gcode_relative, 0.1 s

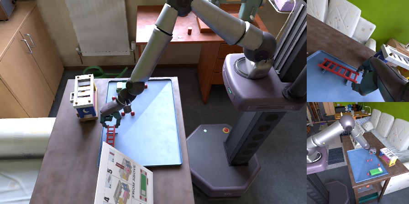R 660 133 41, 3 21 -98, 100 1 4, 17, tips 15 24 124, 16 69 125, 7 43 71, -10 40 63, -21 39 57. Base. Camera 478 681 872, -1 -63 -77, -100 2 -1

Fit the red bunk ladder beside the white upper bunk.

G91 G1 X-0.3 Y-0.4 Z16.9 A0.0 B0.0 C0.0 S1.9
M100 (middle) 0.0 0.0 -1.5
M100 (ring) 0.1 -0.1 -1.5
